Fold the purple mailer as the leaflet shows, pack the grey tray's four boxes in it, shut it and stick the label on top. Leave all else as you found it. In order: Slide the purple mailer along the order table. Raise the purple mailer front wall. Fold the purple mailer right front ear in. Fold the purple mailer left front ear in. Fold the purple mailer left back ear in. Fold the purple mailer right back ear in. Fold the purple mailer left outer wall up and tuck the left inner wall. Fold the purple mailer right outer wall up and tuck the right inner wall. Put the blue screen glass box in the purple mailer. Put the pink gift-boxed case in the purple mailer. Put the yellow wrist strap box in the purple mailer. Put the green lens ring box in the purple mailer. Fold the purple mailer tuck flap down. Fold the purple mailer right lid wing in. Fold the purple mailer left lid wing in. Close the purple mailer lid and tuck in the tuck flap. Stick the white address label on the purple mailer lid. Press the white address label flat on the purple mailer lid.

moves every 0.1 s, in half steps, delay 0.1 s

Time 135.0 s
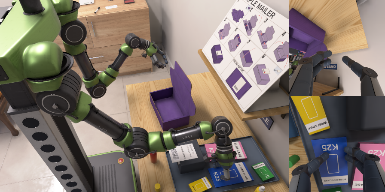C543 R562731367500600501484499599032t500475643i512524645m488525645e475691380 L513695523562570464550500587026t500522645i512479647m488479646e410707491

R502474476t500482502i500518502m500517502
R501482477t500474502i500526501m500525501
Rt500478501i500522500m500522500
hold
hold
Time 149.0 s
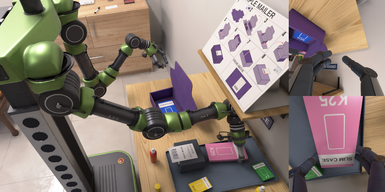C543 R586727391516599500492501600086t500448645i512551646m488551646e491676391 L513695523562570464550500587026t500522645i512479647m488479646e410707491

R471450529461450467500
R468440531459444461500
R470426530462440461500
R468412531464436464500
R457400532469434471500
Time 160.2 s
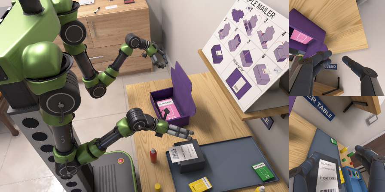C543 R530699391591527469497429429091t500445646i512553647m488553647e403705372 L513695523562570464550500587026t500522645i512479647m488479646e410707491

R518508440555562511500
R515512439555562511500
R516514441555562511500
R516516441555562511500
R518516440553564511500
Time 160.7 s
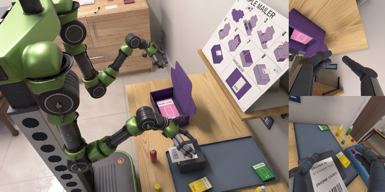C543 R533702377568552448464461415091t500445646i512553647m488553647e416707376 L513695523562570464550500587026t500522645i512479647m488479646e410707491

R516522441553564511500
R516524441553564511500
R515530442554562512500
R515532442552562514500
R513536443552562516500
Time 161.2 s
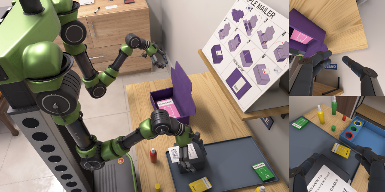C543 R537708364536578449429489431091t500445646i512553647m488553647e431707378 L513695523562570464550500587026t500522645i512479647m488479646e410707491

R512538446549562516500
R510534453542554514500
R507526465533542511500
R503514480519524506500
hold
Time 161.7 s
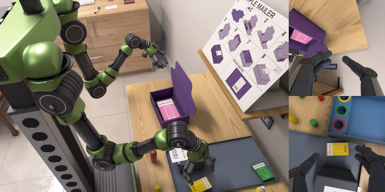C543 R539716355510594469407497462091t500445646i512553647m488553647e442705375 L513695523562570464550500587026t500522645i512479647m488479646e410707491

hold
hold
R497518500
R497536500
R497556500
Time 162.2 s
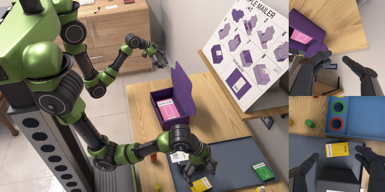C543 R539719354509595470407497465091t500445646i512553647m488553647e441705375 L513695523562570464550500587026t500522645i512479647m488479646e410707491

R497562500
R497558500
R497544500
R497530500
R498518501
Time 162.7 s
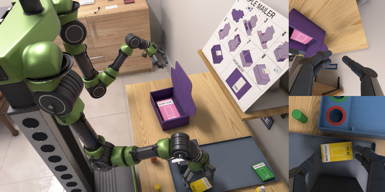C543 R539731354509595470407497464091t500445646i512553647m488553647e437706376 L513695523562570464550500587026t500522645i512479647m488479646e410707491

hold
R500502500
hold
Rt500503500i500496500m500496500
Rt500510500i500490500m500495500
Ri500495500m500495500
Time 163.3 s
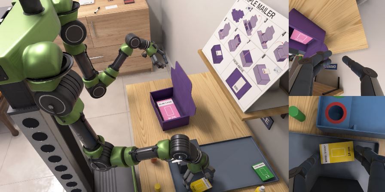C543 R539732354509595470407497464088t500447646i512552647m488552647e436706376 L513695523562570464550500587026t500522645i512479647m488479646e410707491

Rt500504500i500495500m500495500
Rt500501500i500499500m500499500
Rt500504500i500495500m500496500
Rt500509500i500493500m500493500
Rt500510500i500492500m500492500
Rt500510500i500491500m500492500
Rt500510500m500491501
Rm500491500
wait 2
R497492500
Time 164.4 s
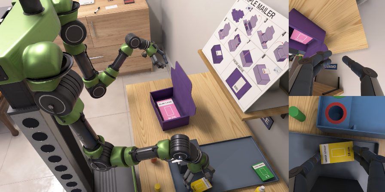C543 R539732354509595470407497464079t500452646i512547647m488549647e436706376 L513695523562570464550500587026t500522645i512479647m488479646e410707491

R497482500
R497468500
R497454502502498499500
R486422518501486492500i500499500m500489500
R474392539501470484500
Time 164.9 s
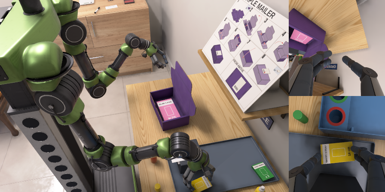C543 R538726355509595471407498464076t500453646i512542647m488550647e437706375 L513695523562570464550500587026t500522645i512479647m488479646e410707491

R463388572501456482500
R461404603503450483500
R463432629503448490500
R464454643502446496500
R467470651502446499500
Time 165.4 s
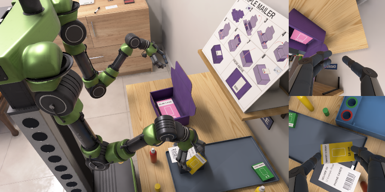C543 R532706374529593478424508436076t500453646i512543647m488550647e433706377 L513695523562570464550500587026t500522645i512479647m488479646e410707491

R468480653500448500500
R469486654501448502500
R469490654500448503500
R471494656500448503500
R472496657498450504500
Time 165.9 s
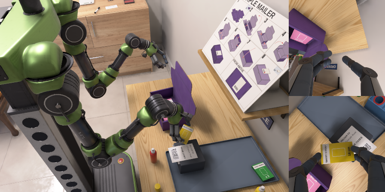C543 R525702407535593490454507411076t500453646i512543647m488550647e434706381 L513695523562570464550500587026t500522645i512479647m488479646e410707491

R472500657498450504500
R473500656497450502500
R473506656495448504500
R475510658495448504500
R479518657494446505500
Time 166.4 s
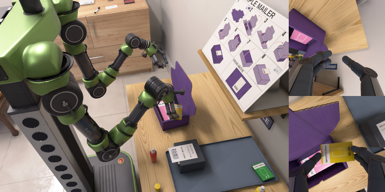C543 R520702441534594499490503401076t500453646i512543647m488550647e442704390 L513695523562570464550500587026t500522645i512479647m488479646e410707491

R483526649494446505500
R490532624494450505500
R496536592495460504500
R499526553497474502500
hold
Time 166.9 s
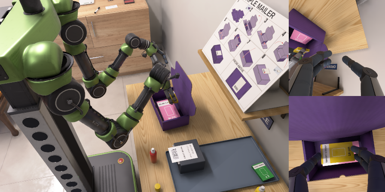C543 R517709469531595506525498403076t500453646i512543647m488550647e449700401 L513695523562570464550500587026t500522645i512479647m488479646e410707491

hold
hold
hold
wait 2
R500500497
hold
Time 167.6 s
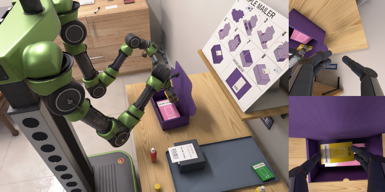C543 R518710470530595506528498404076t500453646i512543647m488550647e449700401 L513695523562570464550500587026t500522645i512479647m488479646e410707491

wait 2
R504518502500504500500
R506538505500508500500
R506560505
R504568502
R502562499
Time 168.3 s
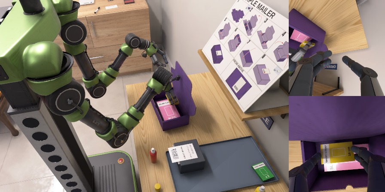C543 R519719471530595505525497403076t500453646i512543647m488550647e447701400 L513695523562570464550500587026t500522645i512479647m488479646e410707491

R500548497
R499534498
R499524498t500507500m500492500
R499512498t500502500i500499500m500497500
Rt500499500i500501500m500501500
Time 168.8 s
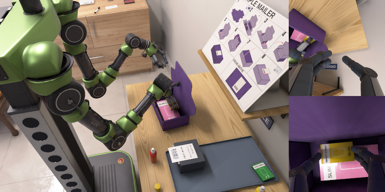C543 R519726471531595505525497403077t500453646i512543646m488550647e445702398 L513695523562570464550500587026t500522645i512479647m488479646e410707491

Rt500498500i500502501m500502500
Rt500497500i500504501m500503500
Rt500496500i500505501m500503500
Rt500497500
Ri500506500m500501500
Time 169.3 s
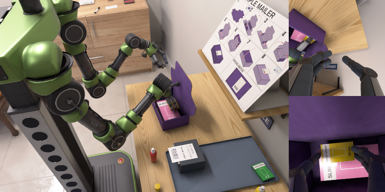C543 R519726471531595505525497403083t500448646i512544646m488554647e445702398 L513695523562570464550500587026t500522645i512479647m488479646e410707491

Rm500498500
Ri500506501
Ri500506501
Ri500506501m500498500
Rm500497500
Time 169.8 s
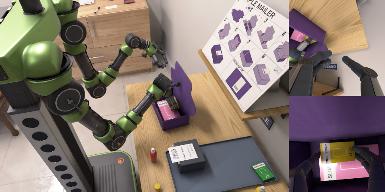C543 R519726471531595505525497403085t500448646i512548647m488553646e445702398 L513695523562570464550500587026t500522645i512479647m488479646e410707491

Ri500505500
Rm500497500
hold
R499498498i500503500
R499488498m500497500
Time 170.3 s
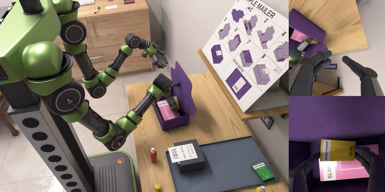C543 R519726471531595505525497403086t500448646i512550647m488552646e445702398 L513695523562570464550500587026t500522645i512479647m488479646e410707491

R498472497i500502500
R498448497m500498500
R495430496i500501500m500501500
R490416497
R487416479503506500500t500506500i500493500m500492500
